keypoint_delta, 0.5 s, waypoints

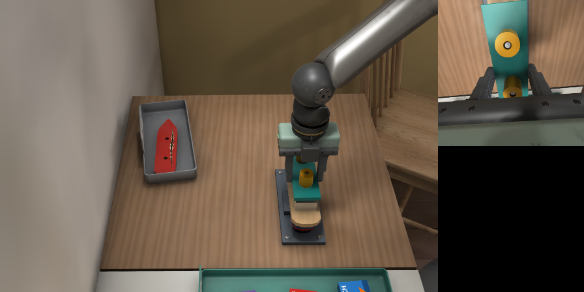R 159 805 759, 2 100 -2, 100 -2 -1, 51. Base. Camera 929, -1 69 72, 100 2 0

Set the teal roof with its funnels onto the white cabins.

R504513498504498503484501503 B500500500
